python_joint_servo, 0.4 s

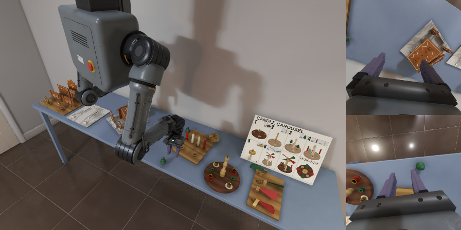R joints -31 10 -16 111 26 -87 -27, 195 -229 918, -15 -7 -99, -36 93 -1, 40. L joints -20 -4 0 122 -19 -104 46, 310 205 1040, 0 0 -100, -48 88 0, 94. Torso joints 686. Base. Camera -362 -747 1755, 58 56 -59, 71 -70 4
right.servo_j([-0.539, 0.170, -0.286, 1.932, 0.447, -1.525, -0.476])
right.gripper.move(0.040)
left.servo_j([-0.345, -0.078, -0.005, 2.135, -0.337, -1.807, 0.809])
left.gripper.move(0.094)
torso.move(0.686)
base.move(0.000, 0.000, 0.000)

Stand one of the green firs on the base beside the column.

right.servo_j([-0.450, 0.238, -0.551, 1.804, 0.439, -1.471, -0.377])
left.servo_j([-0.345, -0.078, -0.005, 2.135, -0.338, -1.806, 0.809])
